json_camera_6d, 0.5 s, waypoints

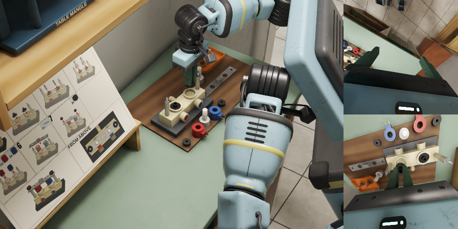R 55 -104 1490, 1 70 71, -62 56 -54, 12. L 174 92 1046, 1 70 71, -26 69 -68, 110. Base. Camera 1110, -1 -70 -71
{"right": {"position": [0.055, -0.104, 1.490], "rotation": [0.781, 0.437, -0.446, -0.625, 0.562, -0.542], "gripper": 0.012}, "left": {"position": [0.174, 0.092, 1.046], "rotation": [0.965, 0.181, -0.188, -0.261, 0.687, -0.678], "gripper": 0.110}, "base": [0.000, 0.000, 0.000]}

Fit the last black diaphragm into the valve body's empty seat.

{"right": {"position": [0.055, -0.083, 1.509], "rotation": [0.779, 0.441, -0.446, -0.627, 0.559, -0.542], "gripper": 0.010}, "left": {"position": [0.175, 0.091, 1.046], "rotation": [0.965, 0.182, -0.188, -0.261, 0.687, -0.678], "gripper": 0.110}, "base": [0.000, 0.000, 0.000]}
